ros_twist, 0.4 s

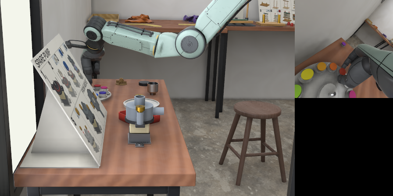R 714 -211 32, 0 0 -100, 31 -95 0, 13, tips 19 34 148, 21 77 150, 9 54 76, -13 52 67. Base. Camera 331 1424 466, 9 -96 -28, -100 -10 2

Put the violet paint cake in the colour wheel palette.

twist: {linear: {x: 0.005, y: -0.009, z: 0.031}, angular: {x: 0.02, y: -0.02, z: 0.02}}
gripper: {position: 0.024}
thumb: {thumb_x: 0.000, thumb_y: -0.018, thumb_z: 0.000}
index: {index_x: -0.003, index_y: 0.023, index_z: 0.000}
middle: {middle_x: 0.000, middle_y: -0.001, middle_z: 0.016}
ring: {ring_x: 0.000, ring_y: -0.008, ring_z: 0.017}
cmd_vel: {linear: {x: 0.000, y: 0.000}, angular: {z: 0.000}}
